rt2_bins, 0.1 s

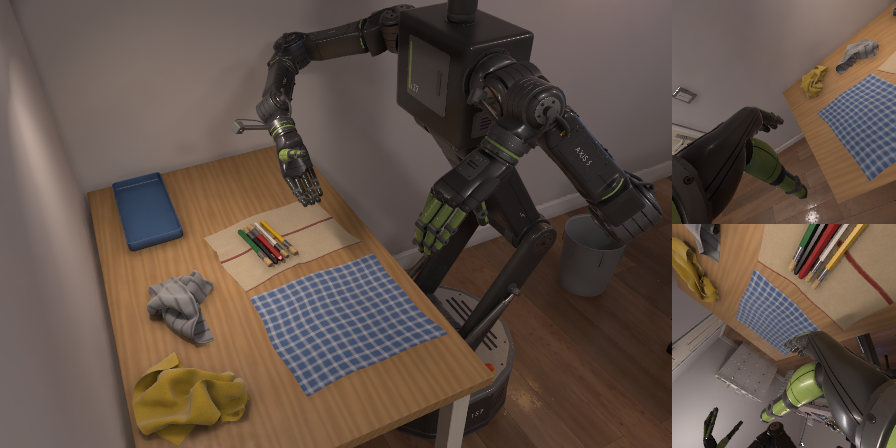R 421 26 1011, -6 99 11, 4 11 -99, 96, tips 15 -12 123, 21 106 124, 4 107 125, -13 107 122, -28 104 102. L 338 457 1135, 0 0 -100, -100 0 0, 96, tips 15 12 123, 21 -106 124, 4 -106 125, -13 -107 122, -28 -104 102. Base. Camera 771 1011 1672, -31 -73 -60, -91 42 -4

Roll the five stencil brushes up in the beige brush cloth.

0 148 124 137 146 156 105 2 128 128 128 128 128 128 128 128 128 128 128 128 128 128 128 128 128 128 128 128 128 0 128 128 128 128 128 128 128 128 128 128 128 128 128 128 128 128 128 128
